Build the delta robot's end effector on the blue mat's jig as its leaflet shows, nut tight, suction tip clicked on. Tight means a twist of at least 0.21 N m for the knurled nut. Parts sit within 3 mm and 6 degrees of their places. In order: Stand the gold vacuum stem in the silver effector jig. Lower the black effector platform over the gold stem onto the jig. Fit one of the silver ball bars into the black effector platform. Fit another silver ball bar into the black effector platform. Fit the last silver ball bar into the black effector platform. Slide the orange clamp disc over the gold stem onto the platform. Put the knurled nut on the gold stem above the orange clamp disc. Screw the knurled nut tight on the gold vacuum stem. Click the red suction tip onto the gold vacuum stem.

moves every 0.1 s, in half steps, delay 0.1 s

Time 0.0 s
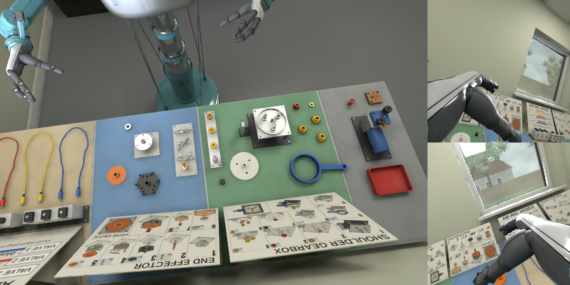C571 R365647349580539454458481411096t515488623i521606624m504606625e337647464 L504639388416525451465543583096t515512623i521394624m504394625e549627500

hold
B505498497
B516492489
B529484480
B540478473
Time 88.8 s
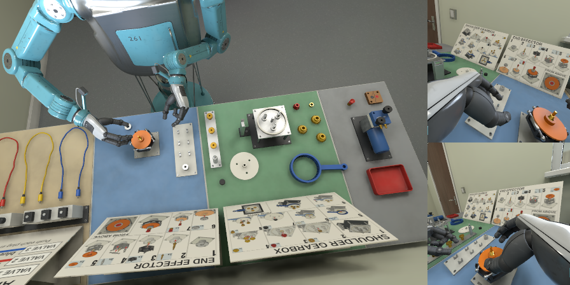C571 R409697330575563519540479411046t515516624i523578626m506578625e309676391 L447704344447557438424500565018t515476624i515429626m506456574e492710444

R496506507481464505500t500499500m500499500
R496506509481464505500t500506499i500496499m500497499
R498508509481464507500t499500500i500499500m500499500
R498508509479466508500t500505499i500497499m500497499
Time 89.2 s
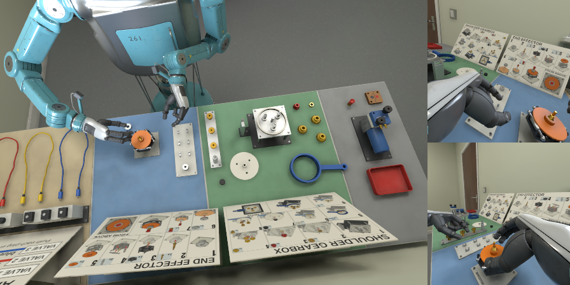C571 R408699332566569528562470427041t515518624i523574625m506575625e311676388 L447704344447557438424500565018t515476624i515429626m506456574e492710444

R498508509479466508500t500500501i500501500m500501500
R496508507481464507500
R496508507481464507500t500499500
R496508509481466507500
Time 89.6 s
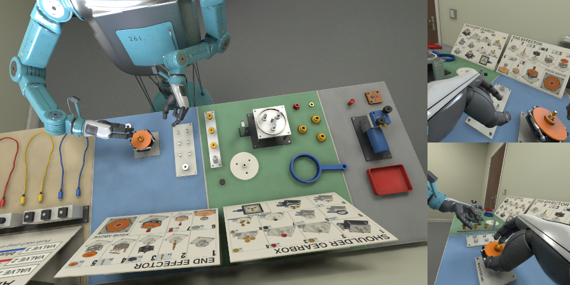C571 R407701334555577533579465450041t515519625i523575625m506575625e315679384 L447704344447557438424500565018t515476624i515429626m506456574e492710444

R496508509482466509500
R496508509482466509500
R496508509481466507500
R496508509481466507500
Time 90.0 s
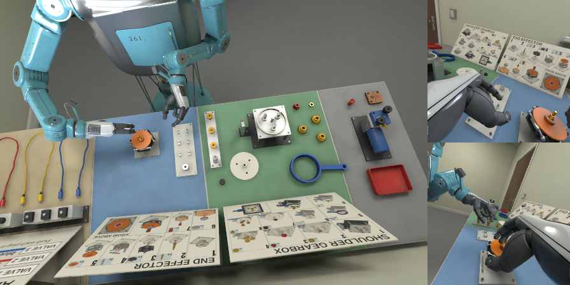C571 R406703336542584534591465476041t515519624i523575625m506575625e319679379 L447704344447557438424500565018t515476624i515429626m506456574e492710444

R498506509481466507500
R498508509482466509500
R497508511482464509500
R497508511481464507500
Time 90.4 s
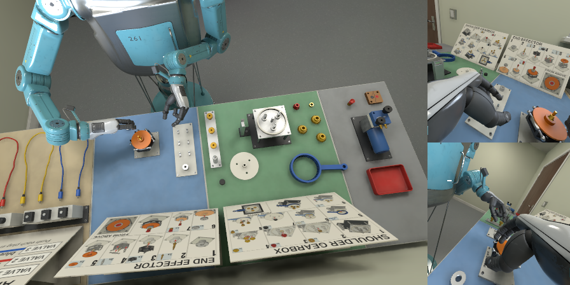C571 R405705338529591531595469504041t515519624i523575625m506575625e323679374 L447704344447557438424500565018t515476624i515429626m506456574e492710444

R496508509481466507500
R497508511481466507500
R497508511481466507500
R497508511481466507500
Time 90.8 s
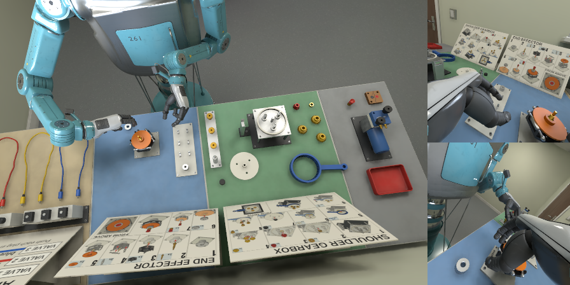C571 R403707340517596523592476532041t515519624i523575625m506575625e327678369 L447704344447557438424500565018t515476624i515429626m506456574e492710444

R497508511481466507500
R497508511481466507500
R497508511481466507500
R495508512482466509500
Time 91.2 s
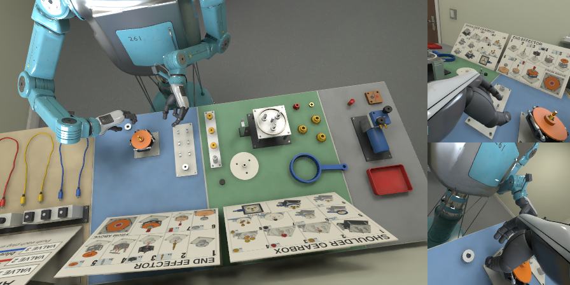C571 R402709342507599513582487556041t515519624i523575625m506575625e330677366 L447704344447557438424500565018t515476624i515429626m506456574e492710444

R495512512481468507500
R496516509483470507500
R498522509489478505500
R499528504
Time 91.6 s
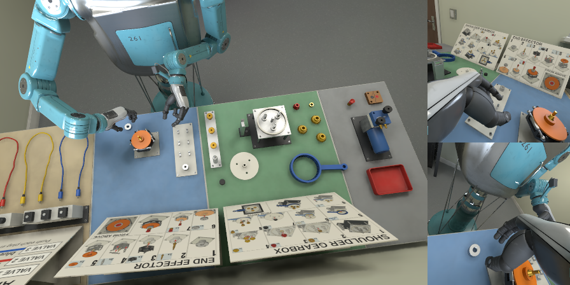C571 R401711344501600501567499574041t515519624i523575625m506575625e332676364 L447704344447557438424500565018t515476624i515429626m506456574e492710444

R499526502
R500514500500500500500
hold
hold
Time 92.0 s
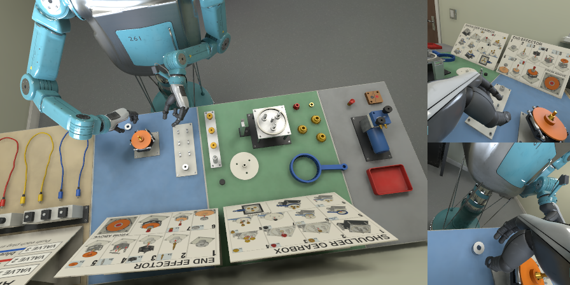C571 R401716344500600500565500576041t515519624i523575625m506575625e332677365 L447704344447557438424500565018t515476624i515429626m506456574e492710444

hold
R488508508
R477520515
R475530515
R482534511
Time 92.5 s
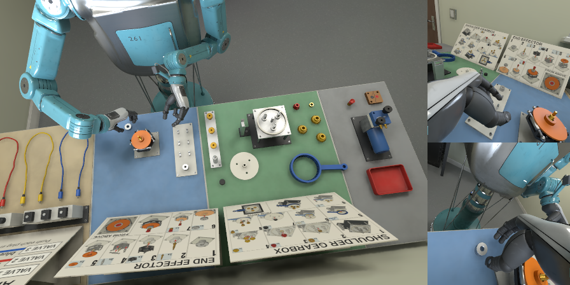C571 R399718346500600500565500576041t515519624i523575625m506575625e330678367 L447704344447557438424500565018t515476624i515429626m506456574e492710444

R491536507
R499532502t500502500i500498500m500498500
R500520500t500505500i500496500m500496500
R500508500
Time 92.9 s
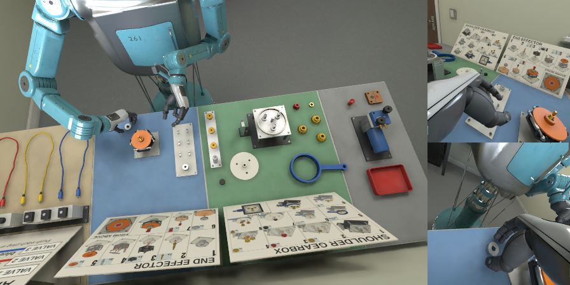C571 R396725347500600500565500576041t515519624i523575625m506575625e328680369 L447704344447557438424500565018t515476624i515429626m506456574e492710444

Rt500504500i500496500m500496500
Rt500503500i500496500m500496500
R500500500t500503500i500496500m500496500
Rt500503500i500496500m500496500
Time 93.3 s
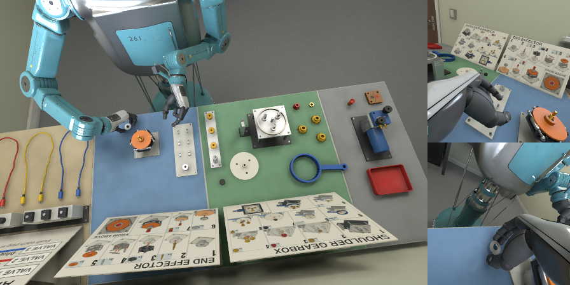C571 R396726347500600500565500576031t515524624i523570625m506570625e329680370 L447704344447557438424500565018t515476624i515429626m506456574e492710444

Rt500503500i500496500m500496500
R500498500t500503500i500496500m500496500
R500486500t500499500i500501500m500496500
R500474500t500502500i500499500m500499500
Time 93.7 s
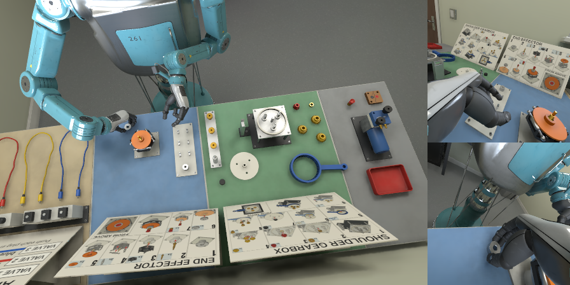C571 R396725347500600500565500576025t515526624i524566626m506565625e329680370 L447704344447557438424500565018t515476624i515429626m506456574e492710444

R500470500t501509498i500496499m500498499
R500474500t501514496i499494498m500497498
R500484500t500510498i499495499
Rt500510497i499494498m500495498
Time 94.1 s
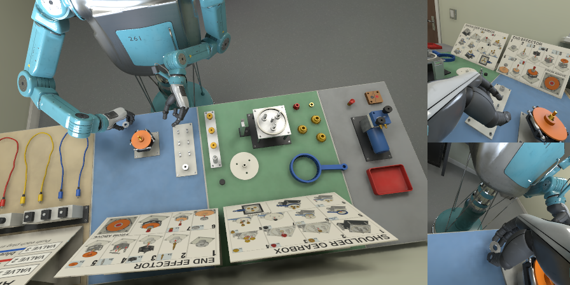C571 R396720347500600500565500576023t516528624i524566625m506565625e328678369 L447704344447557438424500565018t515476624i515429626m506456574e492710444

hold
Rt501511497
hold
R502490499
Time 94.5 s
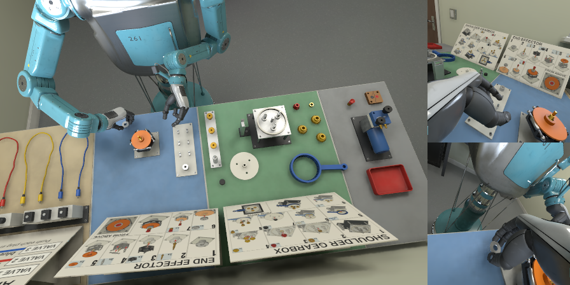C571 R396719347500600500565500576022t515527624i524565625m506565625e328678369 L447704344447557438424500565018t515476624i515429626m506456574e492710444

R503474497500498500500t501512497m500494498
R509452493500496500500i499493499
R515432487502492499500t501513497
R530426473502482501500e543468446
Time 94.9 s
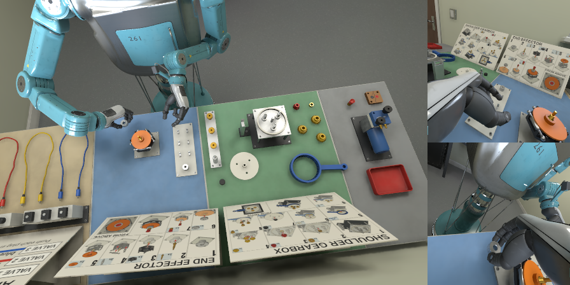C571 R398712346500600500564500577022t515527624i524565625m507565625e329677367 L447704344447557438424500565018t515476624i515429626m506456574e492710444

R550436457503470503500e569450427
R564450445503464503500t502514497i499493498e588434420
R567460442503462503500t502515496i499492498m499493498e596424426
R564468445503464503500i499492497e596422440
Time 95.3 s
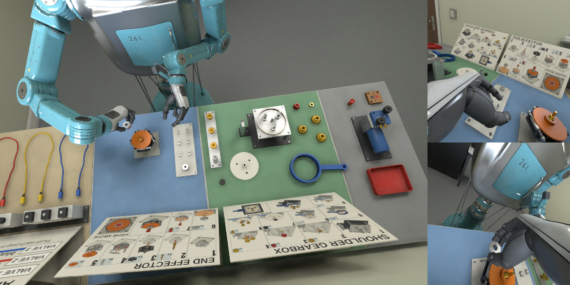C571 R408700337498600502546499589022t515528624i524565626m507565625e342667353 L447704344447557438424500565018t515476624i515429626m506456574e492710444

R557472451501468502500t502516495e593428455
R541486462501476502500m500493497e572444474
R521510480500486500500e538468487
R506520492e511486495
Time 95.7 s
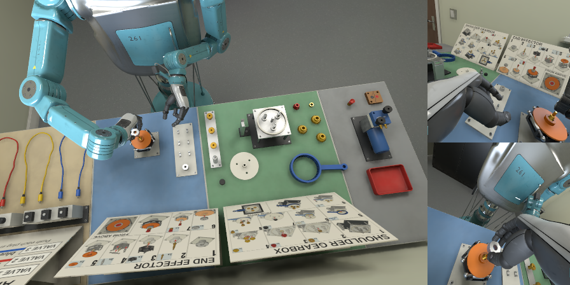C571 R418696328496600503526498596021t516528624i524565625m506565625e361652343 L447704344447557438424500565018t515476624i515429626m506456574e492710444

R501512498
hold
hold
hold
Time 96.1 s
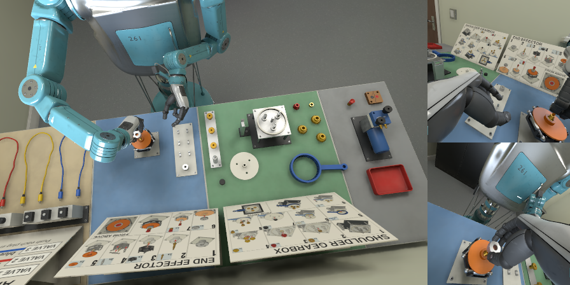C571 R419698327496600503525498597021t516528624i524565625m506565625e362651342 L447704344447557438424500565018t515476624i515429626m506456574e492710444

R498508501496500501500
R499516502
R501524502496500501500
R500526500
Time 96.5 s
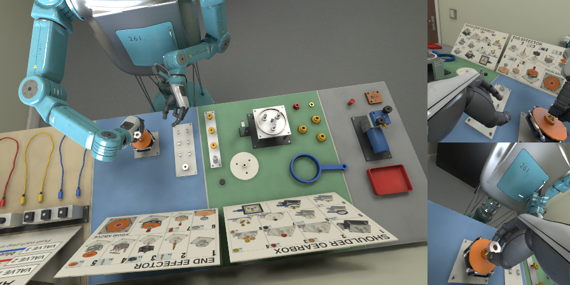C571 R419700328496600501525500597021t516528624i524565625m506565625e362651343 L447704344447557438424500565018t515476624i515429626m506456574e492710444

R500524500
R500516500500502500500
R500510500500512500500
R499506498500524500500
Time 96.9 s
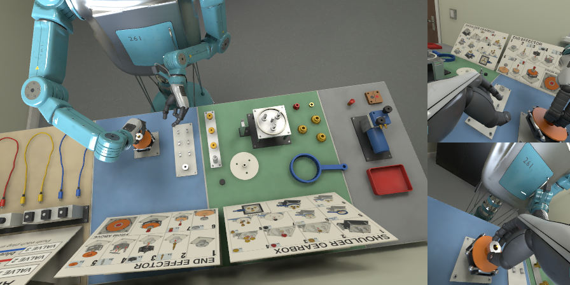C571 R419704328496600500527501596021t516528624i524565625m506564624e362653343 L447704344447557438424500565018t515476624i515429626m506456574e492710444

R499506498498534501500
R500504500498544501500
R500504500498564501500
R498506499496586501500e419508521
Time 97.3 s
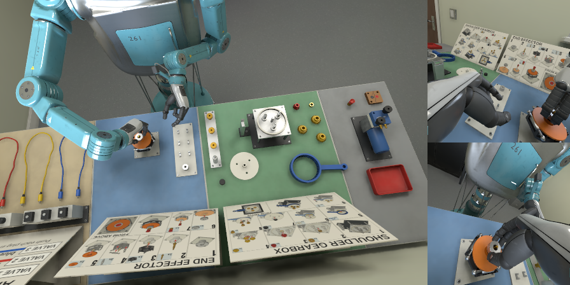C571 R419704327495600500552502586021t516528624i524565625m506564624e356655344 L447704345447557438424500565018t515476624i515429626m506456574e492710444

R498506499496602499500
R498506499496608499500
R498504499496608499500
R498504501496604499500
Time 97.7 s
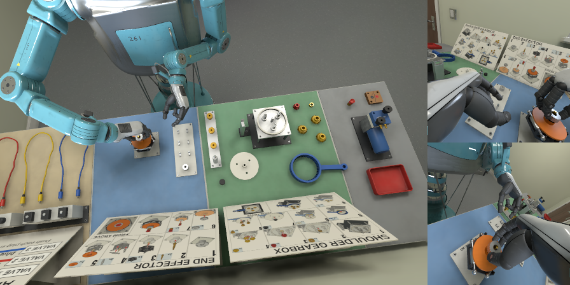C571 R419704327495600500595505530021t516528624i524564625m506564624e339656349 L447704345447557438424500565018t515476624i515429626m506456574e492710444

R498506501496602499500
R498506501496602499500
R498504501496602501500
R498504501496604501500
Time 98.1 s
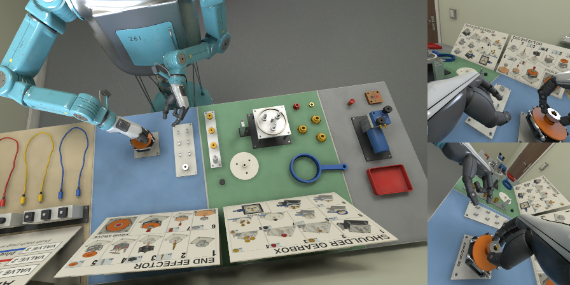C571 R419704327495600501591505459021t516528624i524564625m506564624e329656355 L447704345447557438424500565018t515476624i515429626m506456574e492710444

R498504501494608500500
R498504501494612500500
R498504501494612502500
R500504500494612502500
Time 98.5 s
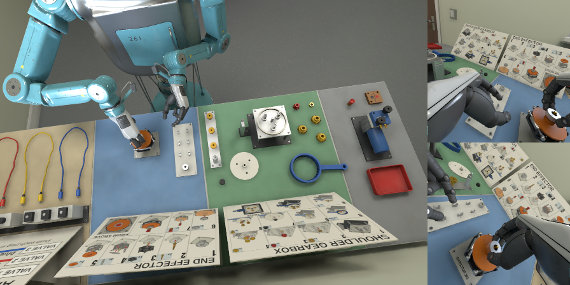C571 R418704327496600501537502407021t515528624i524565625m506564624e336663353 L447704345447557438424500565018t515476624i515429626m506456574e492710444

R501504502494606502500e600522478
R501504504496594501500e586452458
R501504502497582503500e573400449
R496504499497568503500e560402461
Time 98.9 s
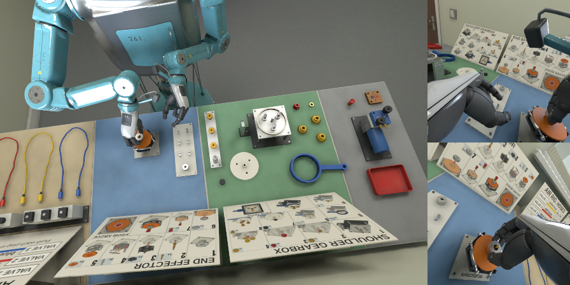C571 R419704328497600501467500405021t515528624i524565625m506565624e354664348 L447704344447557438424500565018t515476624i515429626m506456574e492710444

R496504499499550502500e546436479
R498502501501526502500
R498502501501510502500
hold
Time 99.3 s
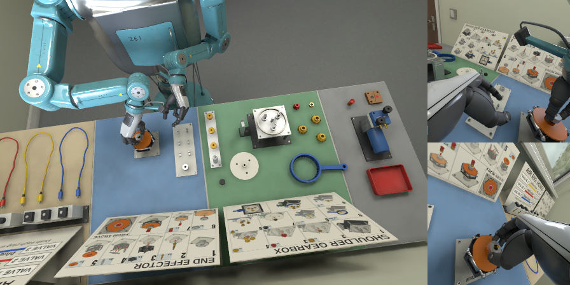C571 R418704328495600501441498419021t515528624i524565625m506565625e364650342 L447704344447557438424500565018t515476624i515429626m506456574e492710444

hold
R499502498499496496500t501511498i499494499m500495499e489488499
R498500501499490490500t500503500i500498500m500498500e479482498
R498500501500476492500t500499500i500501500m500501500
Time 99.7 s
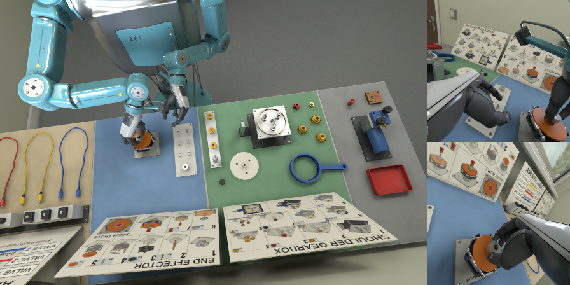C571 R419704327497600500442498418022t515528624i524565625m506565625e363649342 L447704344447557438424500565018t515476624i515429626m506456574e492710444

R500500500501460498500t500499500i500501500
R500500500500436500500t500498499i500502499m500502499
R500500500500416500500t500498500i500502500m500503500e428470510
R500500500500400500500t500497500i500503500m500504500
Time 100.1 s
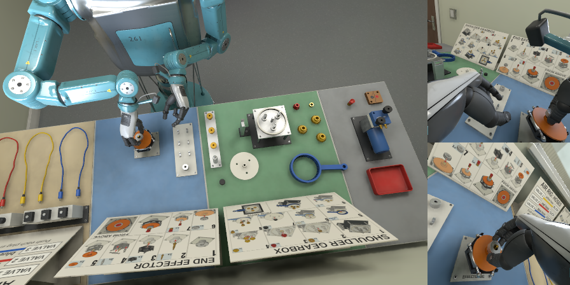C571 R418704328500600500474500403026t516525624i525567625m506567625e355646342 L447704344447557438424500565018t515476624i515429626m506456574e492710444

R500500500500392500500e399466526
R498500501502388499500i500502500
R498498501501388498500i500502500m500502500e418468535
R499498498501398498500i499502500
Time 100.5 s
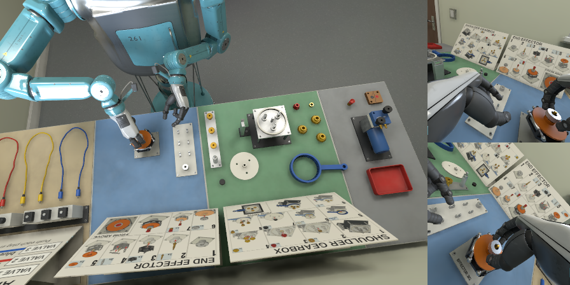C571 R418705328499600500550501413032t515523624i524570625m506570625e337639347 L447704344447557438424500565018t515476624i515429626m506456574e492710444

R499498498499410498500t500499500
R499500498501420498500
R499498498501428498500
R501498496500436500500
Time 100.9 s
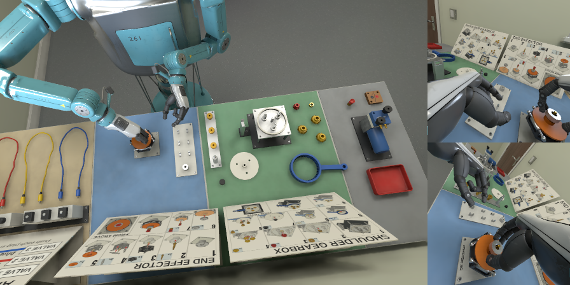C571 R418705328499600500592501460034t515522624i524572625m506572625e329632351 L447704344447557438424500565018t515476624i515429626m506456574e492710444

R501498496498438501500e512510492
R501500498500432500500e509552493
R500500500502420499500e518568491
R500500500502412499500
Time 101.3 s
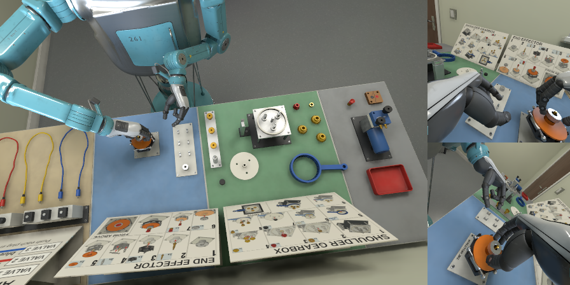C571 R418704327499600500600501506034t515522624i524572625m506572625e331634350 L447704344447558438424500565018t515476624i515429626m506456574e492710444

R501500502500402500500
R502500501500394500500
R502500499500394500500
R502500499500404500500t500503500i500498500m500498500e591502477
